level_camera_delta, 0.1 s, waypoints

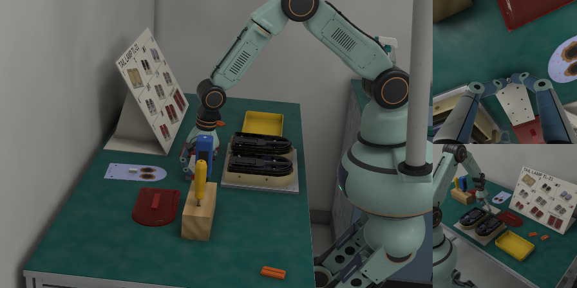R -3 838 1676, -10 99 1, -56 -7 82, 76, tips 0 -4 145, 18 11 147, -98 57 126. Base. Camera 871, 3 40 91, 100 -6 0

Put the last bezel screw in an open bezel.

R500498504502500499499t500500500i499499500m500500500 B500501500
